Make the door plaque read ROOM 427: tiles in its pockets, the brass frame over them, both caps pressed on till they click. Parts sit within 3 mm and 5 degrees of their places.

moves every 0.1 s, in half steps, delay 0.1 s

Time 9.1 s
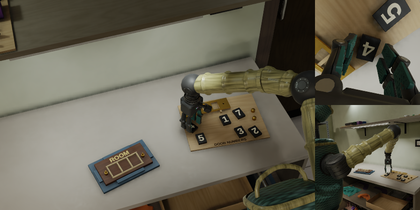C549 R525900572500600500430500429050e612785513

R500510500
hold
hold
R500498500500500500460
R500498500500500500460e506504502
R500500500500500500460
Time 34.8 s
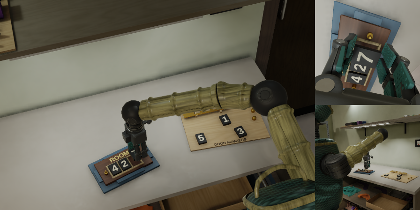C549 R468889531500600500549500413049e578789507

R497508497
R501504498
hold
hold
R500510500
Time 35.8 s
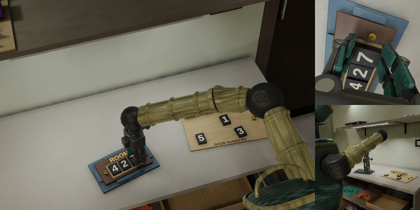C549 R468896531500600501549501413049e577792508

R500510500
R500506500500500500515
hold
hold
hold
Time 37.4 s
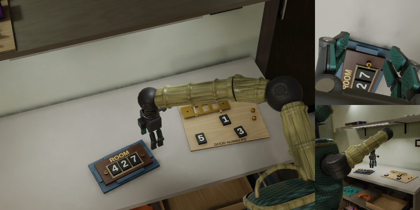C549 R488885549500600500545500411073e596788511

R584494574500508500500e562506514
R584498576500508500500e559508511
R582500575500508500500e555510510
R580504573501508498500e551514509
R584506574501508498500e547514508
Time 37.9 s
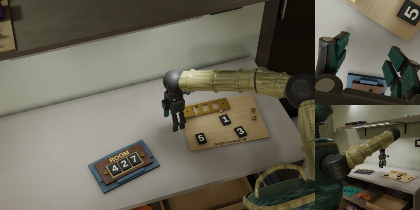C549 R511885569499600500538500408073e612790515

R584508574500508500500e546516508
R580508573500508500500e542518507
R577512570501508498500e535524507
R570516564502508499500
R559520553502508501500
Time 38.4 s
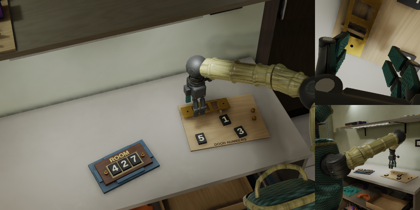C549 R533888589500600500531500405073e623796517

R549518542500508500500
R534518529501508498500
R520518520501506498500
R508514508500504500500
R503508503
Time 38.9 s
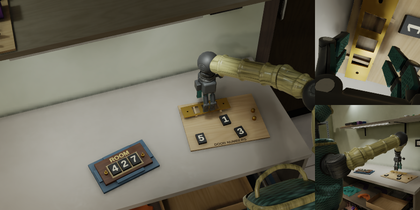C549 R541893596500600499525500403073e625800518

R502502501502502501500
hold
hold
R498500499
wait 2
R498510499
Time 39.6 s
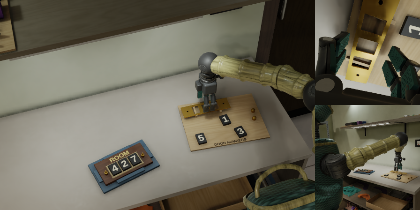C549 R542894596499600500524500403073e625800518

R498522499
R498530501e497520505
R499526502e498520506
R500522500e497516505
R501516498
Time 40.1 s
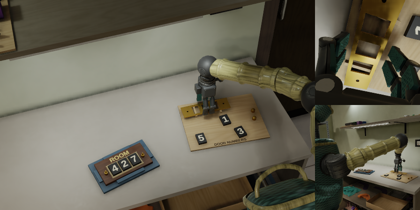C549 R541900597500600500524500403073e625804519

hold
R500500500
R500498500500500500460
R500500500500500500460
R498500499500500500460
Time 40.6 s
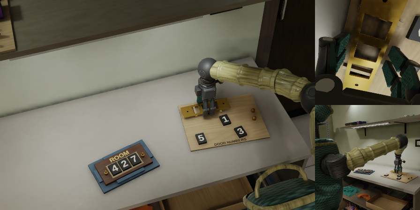C549 R541901596500600500524500403063e625804519

R498500499500500500460
R500500500500500500490
R500500500500500500490
R500500500500500500490
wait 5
R500488500
R499474498
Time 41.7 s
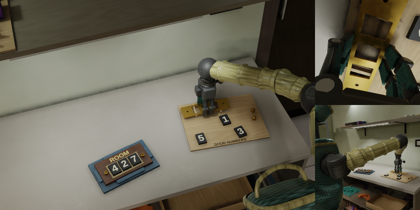C549 R541901597499600500524500403057e625804519

R492454492
R480444482
R458442464501498498500e487468493
R439450449
R427462438500496500500
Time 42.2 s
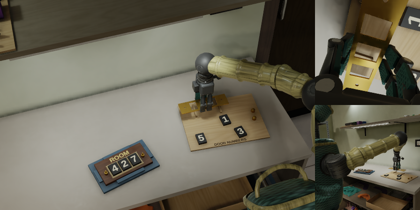C549 R535889591500600501525501403057e622796517

R423470432500494500500
R419478429498492499500e458480493
R419482431500494500500e460486494
R419488431499494502500
R419490429499492502500
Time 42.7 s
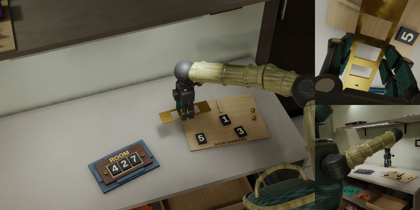C549 R514883573500600501530501405057e611789514

R417492429500492500500e447488490
R417494429500494500500e444494492
R419498429500494500500e443494489
R419498429500494500500e441496489
R419500429499494502500
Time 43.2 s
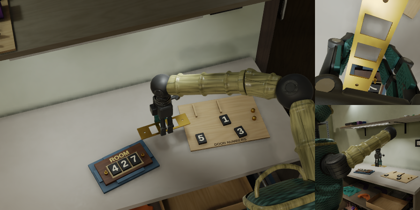C549 R491883554500600501536501407057e596787511

R417504429499492502500
R419508431500492500500
R419510431500494500500e432510482
R426512435500494500500
R435514442499494502500
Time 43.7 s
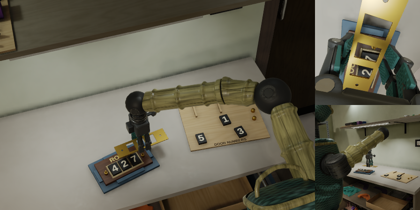C549 R469885535500600501542500409057e577788506

R444516452499494502500
R456520462500492500500e461518490
R472520474500494500500
R483516485499496502500
R492510492499496502500
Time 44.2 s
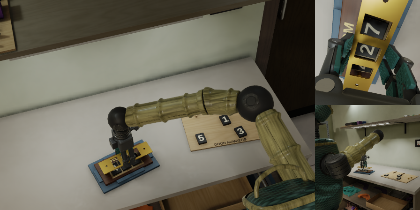C549 R456890524500600500547500412057e568792504

R497506497
hold
hold
R502498499
hold
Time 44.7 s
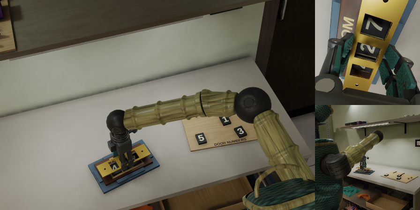C549 R456892524499600500548501412057e567793504

hold
R500504500
R501512498
R501514498
R500512500
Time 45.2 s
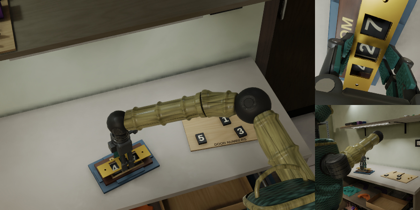C549 R456894524499600500548500412057e567794504

R500512500
R500510500
R500504500
hold
R501498498
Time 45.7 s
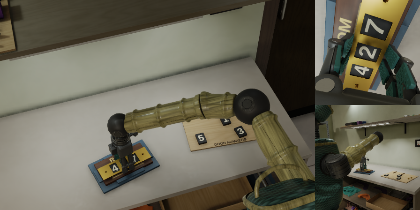C549 R456897524499600500548501412057e566795504

hold
hold
hold
R500498500500500500511
hold
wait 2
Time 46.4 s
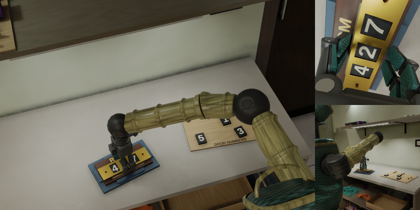C549 R456897524499600500548501412068e566795504

R500494500
R500482500e504496501
R512470503e518484503
R532464512502498501500e535474507
R557464525500496500465e558474515
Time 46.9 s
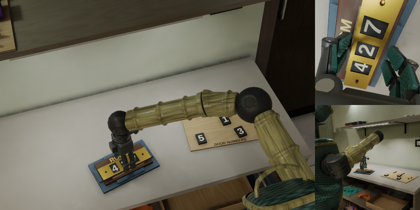C549 R459891525499600501549501413068e570791505

R580472533500492500500e577474520
R595478541500486500500e589478523
R600484543498480499500e595484523
R602488545498478499500e596490521
R602492545501476498500e594496519
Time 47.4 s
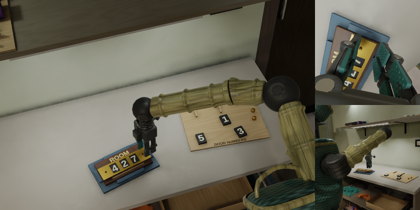C549 R484886536499600500561501421033e594786511

R604494546501474498500e595498515
R604496546501474498500e594502512
R602498545501476498500e591506509
R602500543498476499500e592506505
R602500543500476500500e591506501
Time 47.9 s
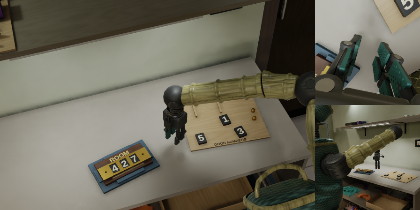C549 R512885548499600500578501437033e621787514

R602500543501476498500e587510500
R602502543501476498500e585512498
R602504545501474498500e584516495
R602504543498474499500
R602506545498476499500
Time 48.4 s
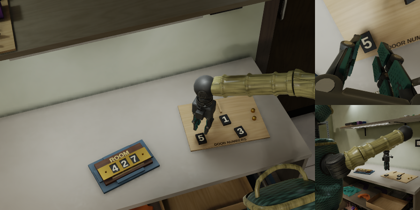C549 R541886560499600500591501458033e645790512

R602506545501476498500e576516487
R602506543502476499500e574520486
R600508543500476500500e570520485
R600510545500476500500e567518482
R598514542501474498500e560520483
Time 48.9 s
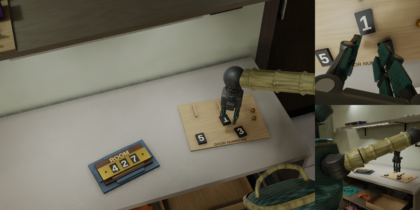C549 R569888572499600500598501480033e665795508

R593514539501474498500e554524485
R582514536501476498500e545522487
R567516528501476498500e536520489
R550516521501476498500
R535514515500480500500
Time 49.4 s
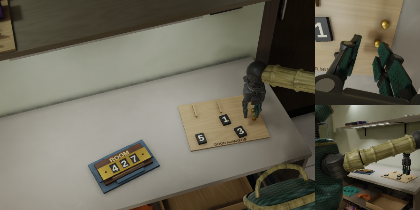C549 R590893581500600500600500504033e677801505

R518512509500484500500
R508510502501490498500
R502506501501496498500
R500502500500498500500
hold
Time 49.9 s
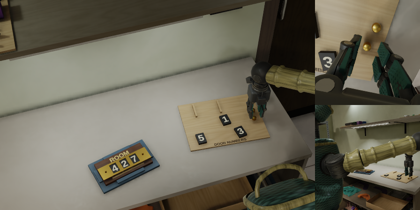C549 R593895582500600500599500513033e678803505

hold
hold
R497510497
R497520495
R499526498
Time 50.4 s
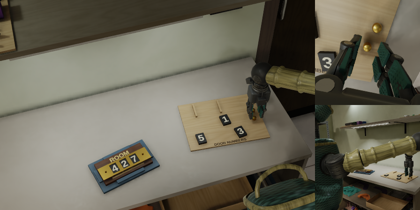C549 R592897582500600500599500513033e677803505

R500524500
R500520500
R499514498
hold
R498502499
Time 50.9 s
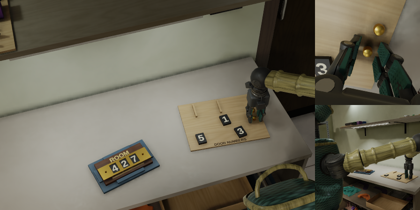C549 R593902582500600500599500513033e677805506

R500500500502500501467
hold
R500498500500500500500
hold
hold
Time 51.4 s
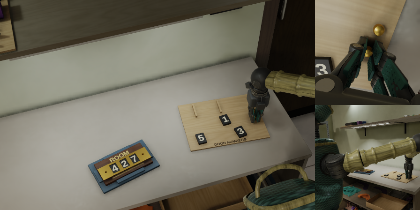C549 R593902582500600500599500513013e677805506

hold
R499486498e504504499
R497472497
R487458495
R471450486
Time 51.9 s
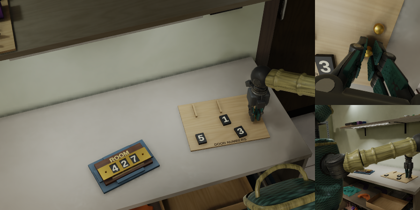C549 R591897581500600500599500513013e677804505

R444452475
R420458465e462474511
R405468459500498500500e452480516
R400476455e444480518
R398480455500498500500e440480517
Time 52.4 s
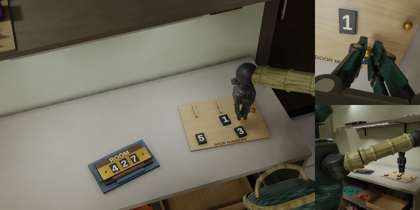C549 R570887572500600500599500513013e667796508

R399482453e435484518
R398484455500498500500e433486518
R398486455499496502500e429486517
R396490454e428488514
R396492454500498500500e424490513
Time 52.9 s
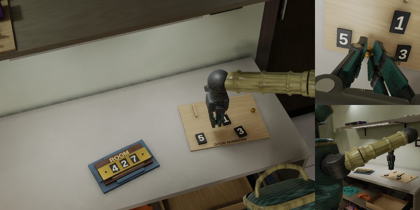C549 R542883560500600500599500516013e648792512

R398494455500498500500e420492512
R398494455e421490508
R399496453499498502500e420492506
R399496453e416498505
R398498455500496500500e415500502
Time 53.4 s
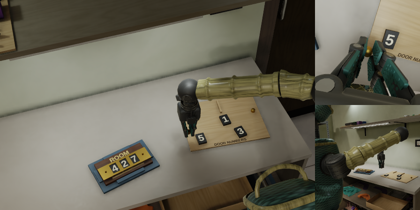C549 R514882547500600500598500517013e625790515

R398498455e413502500
R398500455e412504498
R396500454501498502500e411504493
R399500453e409504491
R401502453500498500500e410508487
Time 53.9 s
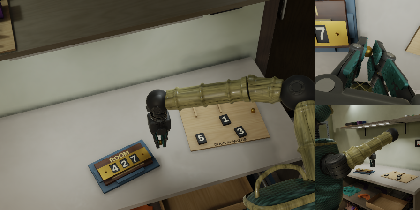C549 R486882535500600500598500520013e600791513

R398504455500498500500e407512484
R398508455499498502500e404516481
R400508455501498502500e409518478
R400508455501498502500e408520474
R404512456500498500500e411524470
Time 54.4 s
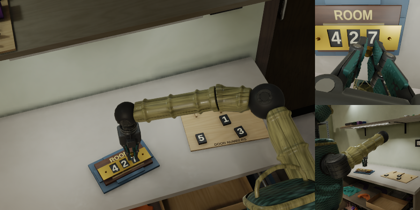C549 R459884523500600500598500522013e574796508

R411516460500496500500
R426516466
R443514475501498502500
R459516481
R472518487e477520492
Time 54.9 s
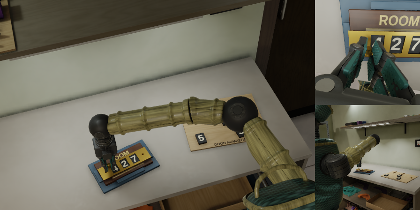C549 R440888515500600500597500524013e556801500

R485514494
R496508499500498500500
hold
R501500498
hold
hold
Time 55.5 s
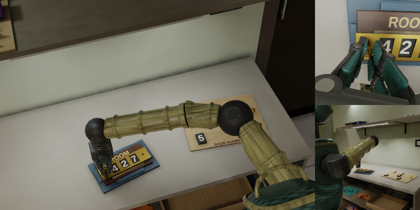C549 R438890514500600500597500525013e554803500

R500506500
R500512500
R500512500
R500510500
R500510500
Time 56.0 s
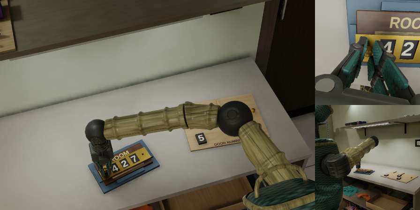C549 R438893514500600500597500525013e553805500

R500512500
hold
hold
R500504500500500500511
hold
hold
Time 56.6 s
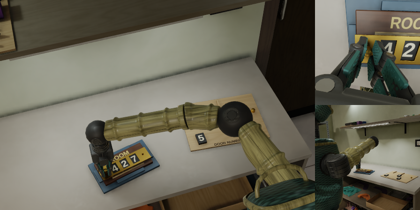C549 R438894514500600500597500525016e553805500

hold
R500496500
R500488500
R501480498
R501480498
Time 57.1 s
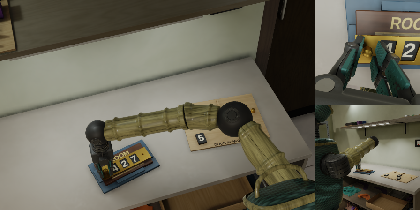C549 R438893514500600500597500525024e554804500

R500488500
hold
R500498500
R500498500500500500476
hold
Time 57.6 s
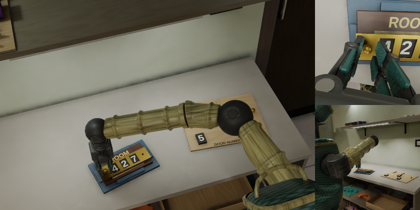C549 R438890514500600500597500525024e554803500

hold
hold
R501500498
R501506498
R500512500
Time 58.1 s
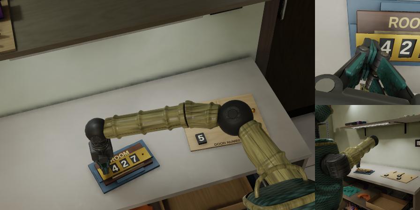C549 R438891514500600500597500525000e554803500

R500518500
R500520500e499516504
R500530500e497520503
R500536500e497522503
R500544500
